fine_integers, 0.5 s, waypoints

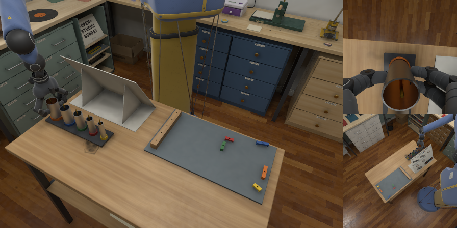R 368 -755 71, -7 -3 -100, -72 69 3, 42, tips 0 -34 159, 15 29 160, -15 31 160. Base. Camera 1317 -474 853, -68 22 -70, 28 96 3
36848,-75459,7060,12095,-28210,-37,4168,0,-3416,15888,1517,2918,15980,-1517,3087,15961,0,0,0

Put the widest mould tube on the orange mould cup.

37010,-75210,6514,12142,-28321,-160,2719,0,-1976,15183,1517,1758,15457,-1517,1863,15502,-1,-1,0
